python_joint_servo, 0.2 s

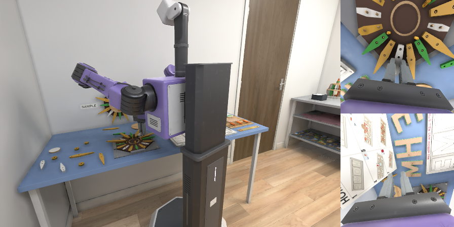R joints 124 61 69 125 -37 -108 20, 399 -210 197, 0 0 -100, -97 26 0, 21. L joints 115 27 55 125 -64 -69 47, 356 67 40, 0 0 -100, 88 48 0, 15. Torso joints 627. Base. Camera -526 516 455, 76 -58 -29, -62 -79 -2
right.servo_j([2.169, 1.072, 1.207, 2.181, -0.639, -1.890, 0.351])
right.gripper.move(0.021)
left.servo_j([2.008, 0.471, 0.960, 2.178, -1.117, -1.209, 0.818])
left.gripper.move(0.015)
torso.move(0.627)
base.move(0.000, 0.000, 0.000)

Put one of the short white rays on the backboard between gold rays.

left.servo_j([1.999, 0.465, 0.952, 2.173, -1.131, -1.199, 0.828])
left.gripper.move(0.000)
